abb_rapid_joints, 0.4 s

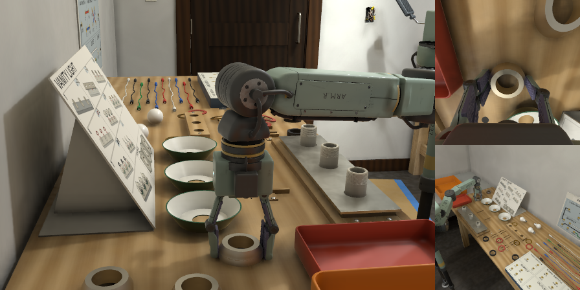R joints -52 98 90 47 84 96 104, 825 327 867, 0 1 -100, 99 -17 0, 68. Torso joints 602. Base. Camera 1038 976 1253, -25 -92 -31, -97 26 1
MoveAbsJ [-52.4,98.4,89.9,47.5,84.4,95.5,104.4], vmax, fine, tool0;
g_MoveTo 67.8;
Set_torso [602.4];
Set_base [0.0,0.0,0.0];

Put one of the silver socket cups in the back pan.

MoveAbsJ [-56.0,102.1,87.7,53.5,82.1,98.9,101.4], vmax, fine, tool0;
g_MoveTo 58.2;
